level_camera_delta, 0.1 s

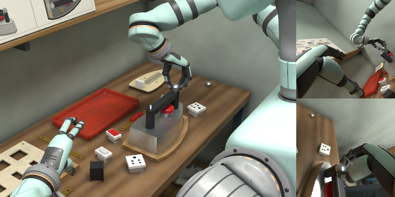R 90 511 997, 0 100 -1, 97 0 23, 16, tips 13 26 104, 20 55 105, 5 53 104. L -135 484 657, 17 53 83, -10 85 -52, 81, tips 13 10 103, 18 -89 104, 3 -90 105. Base. Camera 650, 1 49 87, 100 -3 0

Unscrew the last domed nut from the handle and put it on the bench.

R499499501501442500485t501512496i499490497m500495498 L500500500i500500500 B500500500
